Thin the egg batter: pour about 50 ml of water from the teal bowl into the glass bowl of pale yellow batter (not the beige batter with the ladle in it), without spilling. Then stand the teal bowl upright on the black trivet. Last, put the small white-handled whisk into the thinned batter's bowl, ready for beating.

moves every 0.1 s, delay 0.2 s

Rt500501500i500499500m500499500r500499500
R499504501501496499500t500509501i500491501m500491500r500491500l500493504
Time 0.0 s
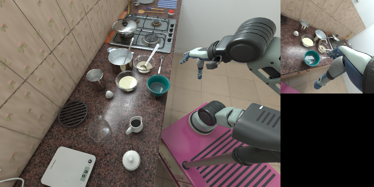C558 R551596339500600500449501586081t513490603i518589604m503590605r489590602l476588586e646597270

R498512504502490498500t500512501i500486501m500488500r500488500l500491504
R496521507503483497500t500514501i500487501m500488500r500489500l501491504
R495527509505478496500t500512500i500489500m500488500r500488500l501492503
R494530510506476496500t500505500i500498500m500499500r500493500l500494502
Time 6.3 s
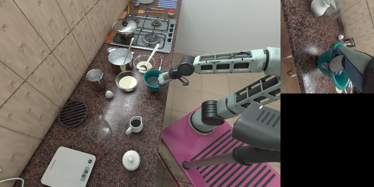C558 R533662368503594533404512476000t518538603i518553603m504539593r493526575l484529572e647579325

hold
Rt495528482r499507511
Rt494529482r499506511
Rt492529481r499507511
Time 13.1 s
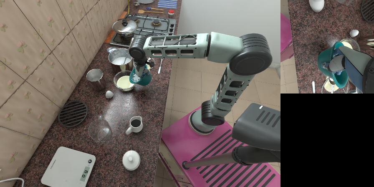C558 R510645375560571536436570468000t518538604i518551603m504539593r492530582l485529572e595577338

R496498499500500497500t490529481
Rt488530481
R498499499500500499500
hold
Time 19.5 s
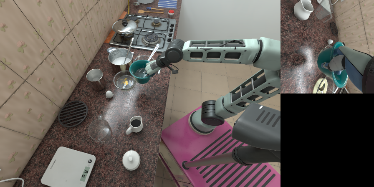C558 R511638368502592538405514471000t518538604i518552603m504540593r492530582l485529572e630576327

R456498478
R456500477
R457500478
R456500478
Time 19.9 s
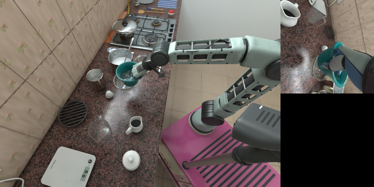C558 R495636360501592538405513471000t518538604i518552603m504540593r492530582l485529572e619575330

R456500478
R456500478
R456500478
R456500478
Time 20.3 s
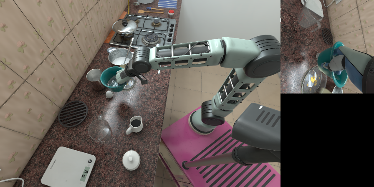C558 R475637351501592538405513471000t518538604i518552603m504540593r492530582l485529572e601576333

R457500478
R456500478e457513495
R457501478
R459503478
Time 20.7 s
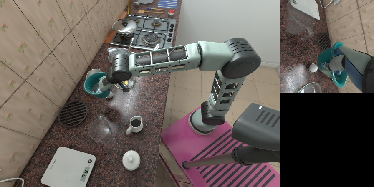C558 R453638341501592538405513471000t518538604i518552603m504540593r492530582l485529572e577582335

R461506481
R464510482
R467513483
R470516484
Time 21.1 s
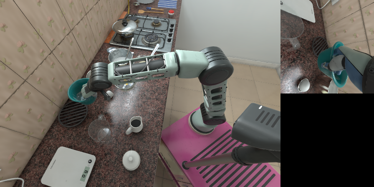C558 R436640333501592538405513471000t518538604i518552603m504540593r492530582l485529572e564587333

R472518485
R474519487
R476519488
R477519487
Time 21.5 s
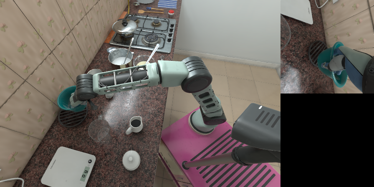C558 R422648326501592538405513471000t518538604i518552603m504540593r492530582l485529572e549596330

R480516489
R486511492
R491506494
R496501497
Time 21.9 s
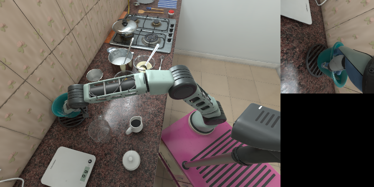C558 R412656321501592538405513471000t518538604i518552603m504540593r492530582l485529572e538604327

hold
hold
hold
hold
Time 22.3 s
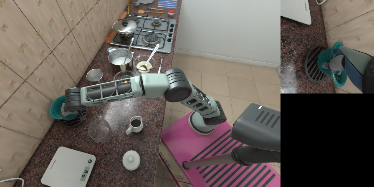C558 R409659320501592538405513471000t518538604i518552603m504540593r492530582l485529572e536607327

R502498500
R502497500
R502497500
hold
